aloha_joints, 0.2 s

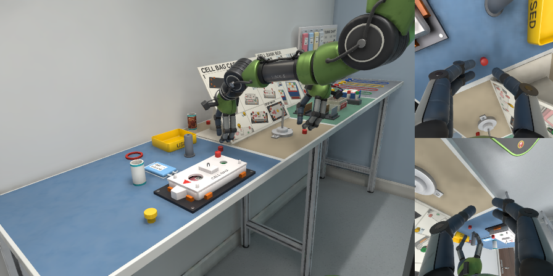R joints -51 -33 116 -47 -83 -59, 292 -119 947, 31 15 -94, -55 84 -5, 28, tips 0 -23 145, 12 22 147, -12 23 146. L joints -28 10 71 25 -35 142, 548 -58 910, 16 -9 -98, 63 -76 17, 29, tips 0 23 145, 12 -23 147, -12 -23 147. Torso joints 826. Base. Camera 289 857 1248, 30 -89 -34, -95 -31 -5
[-0.487, 0.181, 1.238, 0.441, -0.615, 2.472, 0.23, 0.000, 0.023, 0.145, 0.012, -0.023, 0.147, -0.012, -0.023, 0.147, -0.899, -0.571, 2.020, -0.821, -1.452, -1.027, 0.23, 0.000, -0.023, 0.145, 0.012, 0.022, 0.147, -0.012, 0.023, 0.146, 0.826, 0.000, 0.000, 0.000]

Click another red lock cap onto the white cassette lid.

[-0.499, 0.327, 1.037, 0.340, -0.715, 2.580, 0.23, 0.000, 0.023, 0.145, 0.012, -0.023, 0.147, -0.012, -0.023, 0.147, -0.900, -0.571, 2.021, -0.821, -1.453, -1.026, 0.23, 0.000, -0.023, 0.145, 0.012, 0.022, 0.147, -0.012, 0.022, 0.146, 0.826, 0.000, 0.000, 0.000]
